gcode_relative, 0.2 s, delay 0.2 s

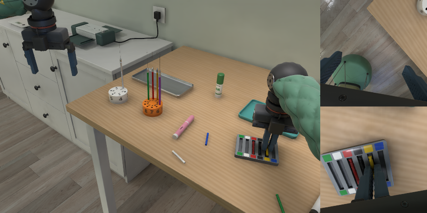R 622 -761 826, 0 0 -100, -20 -98 0, 5. L 705 -137 990, 0 0 -100, 0 -100 0, 110. Camera 40 -518 1338, 82 9 -56, 10 -99 0

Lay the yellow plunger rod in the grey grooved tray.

T1 G91 G1 X0.4 Y0.1 Z-0.4 A0.0 B0.0 C0.0 S17.9
T2 G91 G1 X0.0 Y0.1 Z0.0
